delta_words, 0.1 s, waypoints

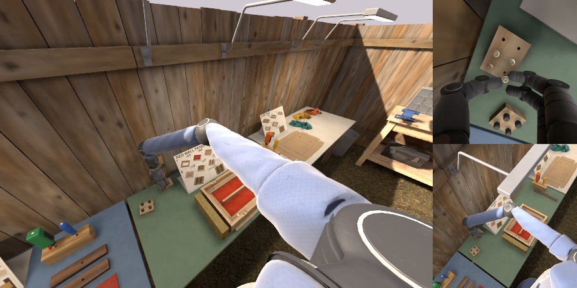R -402 877 658, 0 100 1, 88 0 -48, 6, tips 0 -15 158, 15 14 160, -15 13 160. Base. Camera 928, 0 60 80, 100 0 0

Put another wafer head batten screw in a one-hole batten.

R right 52 up 53 near 19 tipaway 0 close 1t500501500i500499500m500501500 B500500500
